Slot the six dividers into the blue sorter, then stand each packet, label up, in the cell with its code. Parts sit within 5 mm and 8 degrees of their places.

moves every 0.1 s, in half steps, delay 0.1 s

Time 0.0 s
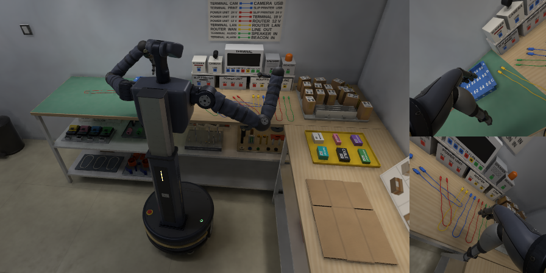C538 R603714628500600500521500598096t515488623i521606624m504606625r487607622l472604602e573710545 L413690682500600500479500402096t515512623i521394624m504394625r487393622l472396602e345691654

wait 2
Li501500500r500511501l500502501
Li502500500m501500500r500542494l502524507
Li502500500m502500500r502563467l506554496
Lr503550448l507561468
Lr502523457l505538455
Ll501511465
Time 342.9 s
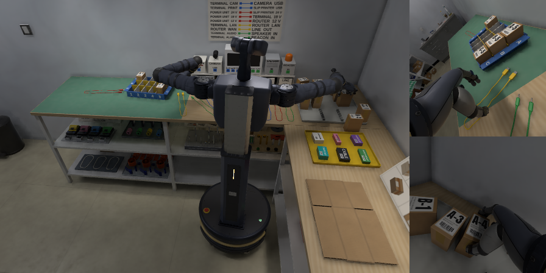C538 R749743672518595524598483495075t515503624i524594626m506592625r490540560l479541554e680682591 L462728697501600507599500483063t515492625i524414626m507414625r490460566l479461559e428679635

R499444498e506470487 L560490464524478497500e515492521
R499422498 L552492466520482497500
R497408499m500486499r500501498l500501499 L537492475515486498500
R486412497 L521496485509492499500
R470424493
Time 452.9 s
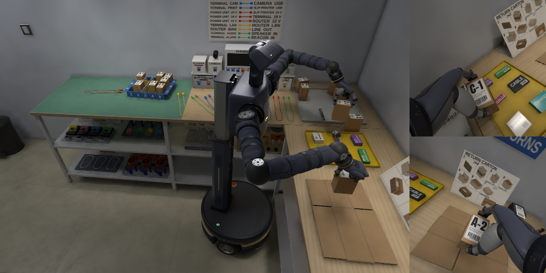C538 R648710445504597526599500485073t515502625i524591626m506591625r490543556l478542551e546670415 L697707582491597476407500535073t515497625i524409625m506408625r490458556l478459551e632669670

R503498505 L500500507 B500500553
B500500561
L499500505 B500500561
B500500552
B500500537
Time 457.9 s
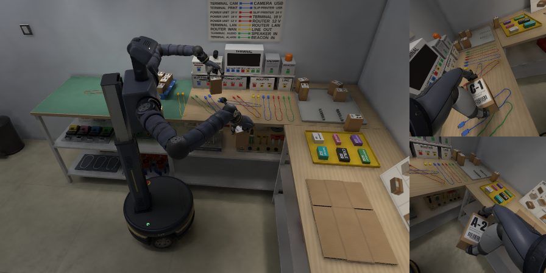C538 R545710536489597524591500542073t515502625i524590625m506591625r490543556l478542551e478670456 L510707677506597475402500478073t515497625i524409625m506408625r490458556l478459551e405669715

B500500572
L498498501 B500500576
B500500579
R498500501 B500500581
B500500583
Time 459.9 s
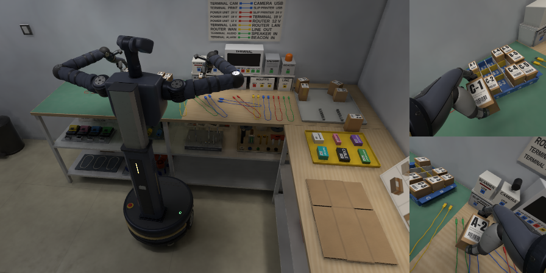C538 R487710695474597498492500600073t516502625i524591625m506590626r490543556l478542551e539670605 L342707712526597496486500401073t515497625i524409625m506409626r490457556l478459551e270669626

B500500565
Lt500476498i500513500 B500500560
R502498499 B500500556
B500500552
Rt499523499m500488498 B500500547
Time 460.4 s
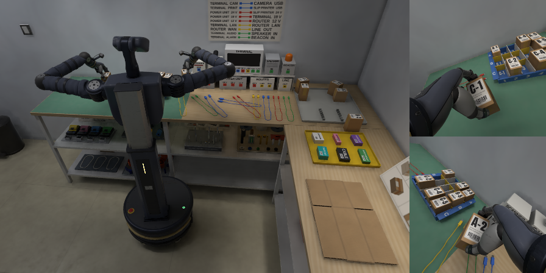C538 R457710711475597492470500595073t516502625i524591625m506590626r490543556l478542551e529670634 L312707695526597502509500400073t514497624i524409625m506409626r490457556l478459551e262669596

B500500541
L503500501 B500500536
R503498498 B500500531
B500500525
L502498499 B500500519
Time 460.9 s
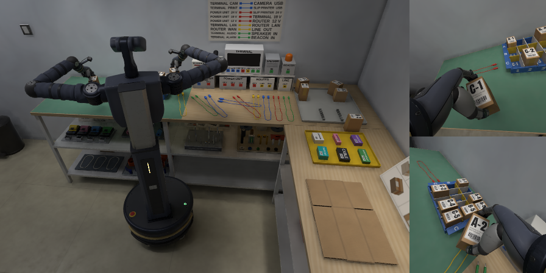C538 R437710718477597489457500590073t514502625i524590625m506590626r490543556l478542551e520670650 L297707681525597506523500403073t514497624i524409625m506409626r490457556l478459551e260669578

B500500514
R502500499 L503498501 B500500508
Lt502475499
Rt502523500i499489501m500488499
hold
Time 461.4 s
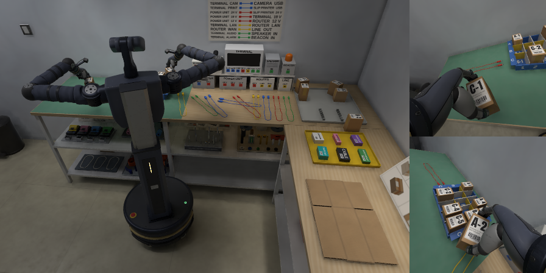C538 R432710719477597488454500589073t514502625i524590625m506590626r490543556l478542551e518670653 L293707678525597507526500404073t514497624i524409625m506409626r490457556l478459551e260669575

hold
hold
R489498509500504500500 L511500510500504500500
R477498523500508500500 L527498521500508500500
R458498542500514500500 L546498540500514500500
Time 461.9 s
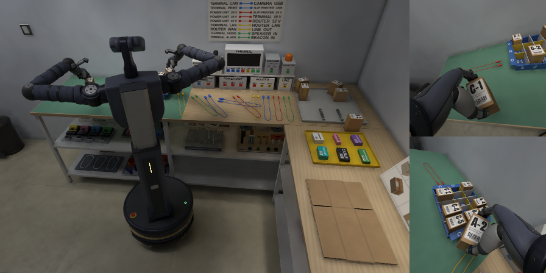C538 R431710720477597489455500590073t515502625i524590626m506590626r490543556l478542551e516669655 L295707679525597506524500403073t514497624i524409625m506409626r490457556l478459551e260668578

R442498559500520500500 L560500557500518500500
R431496568500524500500 L573500566500522500500
R428498570500526500500e425478565 L577498568500524500500e522472590
R428498570502526499500e418478562 L578498567500524500500t503475499i499513500e528476593
R428496570502526499500e413482557 L579496564500524500500e534482590
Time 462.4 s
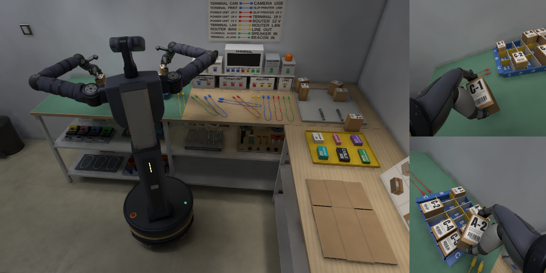C538 R415710736475597492474501596073t515502625i524590626m506590626r490543556l478542551e498664672 L312707695526597501506499400073t514497624i524409625m506409626r490457556l478459551e265662600

R428498570500526500500e407486552 L579498564502524499500e537488588
R428502570501526502500 L578500567502522499500e543492586
R429504571503526501500 L575500565500522500500e547500584
R429508571502526499500 L569498559501520502500e547500574
R428514570502526499500 L553498545503516501500e538502554
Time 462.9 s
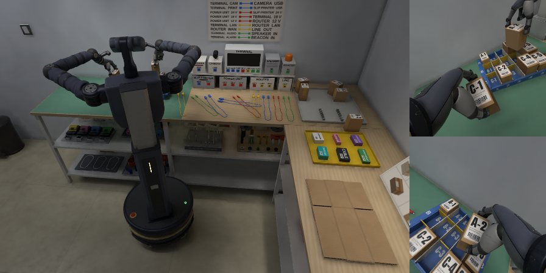C538 R396710756474596499497501600073t515502625i524590626m506590626r490543556l478542551e471663684 L333707712525597495484499401073t516497624i524409625m506409626r490457556l478459551e276660623

R428520567502526499500 L534498529502510499500e526502536
R432520565502526499500 L514496512
R438520559502522499500 L504498502
R453516545503518501500
R469512530503512501500
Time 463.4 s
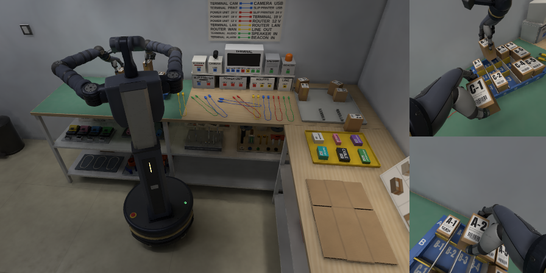C538 R378715773475597504518501598073t515502625i524590626m506590626r490543556l478542551e439669687 L339707717525597494478499402073t516497624i524409625m506409626r490457556l478459551e280660628

R488506514
Lt500475499m500511499
R503498501
L500498500500502500500
hold
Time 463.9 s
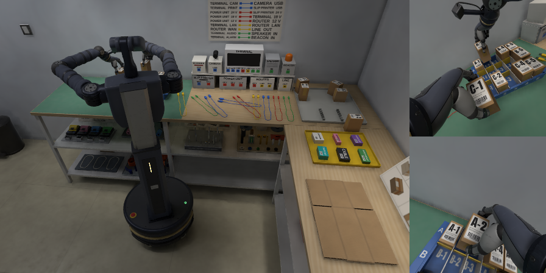C538 R375717776475597506522500598073t515502625i524590626m506590626r490543556l478542551e434670686 L339707717525597494478499402073t515497624i524409625m506409626r490457556l478459551e280660628

hold
R500498500500502500500
R502498499
hold
hold
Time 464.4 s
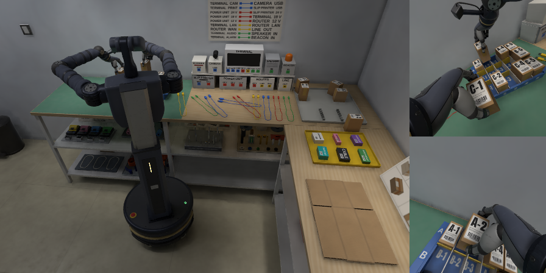C538 R375717776475597506522500597073t515502625i524590626m506590626r490543556l478542551e433670686 L339707717525597494477499403073t515497624i524409625m506409626r490457556l478459551e280661628

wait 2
L501498497
Rt502524500i499489500
hold
L499498498
hold
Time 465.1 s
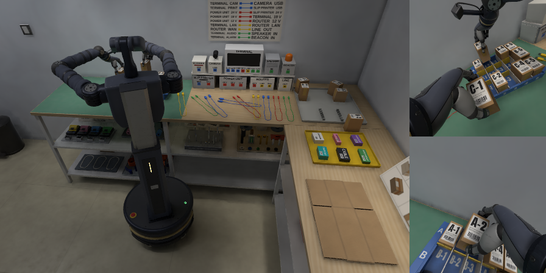C538 R375717776475597506522500597073t516502625i524590626m506590626r490543556l478542551e434670686 L339707717525597494477499403073t515497624i524409625m506409626r490457556l478459551e280661628

hold
R500504500
R500510500
R498524501503498501500
R498536501
R500542500502500499500
